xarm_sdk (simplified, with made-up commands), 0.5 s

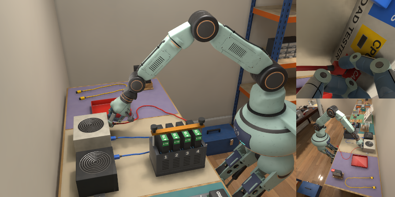R 657 -116 59, 52 -10 -85, 84 -9 53, 22, tips 0 23 98, 10 -9 137, -20 -6 142. Base. Camera 688 898 757, -18 -85 -49, -98 22 -2
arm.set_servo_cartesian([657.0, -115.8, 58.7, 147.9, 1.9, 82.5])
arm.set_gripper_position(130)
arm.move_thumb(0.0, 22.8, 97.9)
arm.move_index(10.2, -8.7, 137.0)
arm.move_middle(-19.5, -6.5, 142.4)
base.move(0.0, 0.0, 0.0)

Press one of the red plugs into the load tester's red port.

arm.set_servo_cartesian([657.6, -114.8, 59.3, 148.0, 1.9, 82.5])
arm.set_gripper_position(256)
arm.move_thumb(0.0, 28.1, 102.7)
arm.move_index(26.3, 2.6, 135.3)
arm.move_middle(-38.2, 3.9, 138.8)
